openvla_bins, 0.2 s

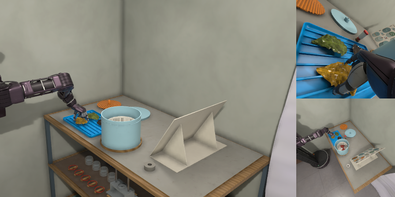R -426 134 1928, -5 94 34, 100 3 7, 48, tips 13 -1 105, 13 83 106, 6 37 57, -8 35 50, -18 34 45. Base. Camera 835, 4 -94 -34

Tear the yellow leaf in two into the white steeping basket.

128 127 128 128 128 128 106 128 128 128 128 128 128 128 128 128 128 128 128 128 128 128 128 128 128
